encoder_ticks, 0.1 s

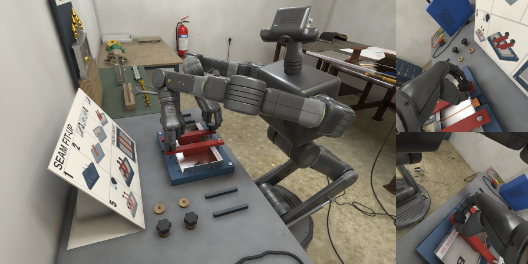R joints 108 41 -81 116 119 -67 -33, 377 -42 897, 0 0 -100, -30 95 0, 30, tips 14 24 124, 24 70 125, 6 69 125, -9 40 59, -21 40 54. L joints 122 -3 -108 63 95 -115 145, 567 37 898, 0 0 -100, -4 -100 0, 31, tips 15 -24 124, 24 -69 125, 6 -69 125, -10 -41 58, -21 -40 53. Torso joints 149. Base. Camera 677 658 1353, -28 -79 -55, -95 32 2
3277,2510,1121,3370,3400,1282,1670,30,14,24,124,24,70,125,6,69,125,-9,40,59,-21,40,54,3439,2016,824,2760,3135,742,3696,31,15,-24,124,24,-69,125,6,-69,125,-10,-41,58,-21,-40,53,149,0,0,2048

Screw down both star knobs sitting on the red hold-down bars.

3299,2533,1104,3413,3348,1330,1794,15,16,39,121,23,62,123,6,61,122,-10,40,58,-21,41,53,3457,2042,819,2831,3109,784,3636,16,15,-31,122,23,-65,124,6,-67,124,-10,-41,57,-21,-41,52,149,0,0,2048
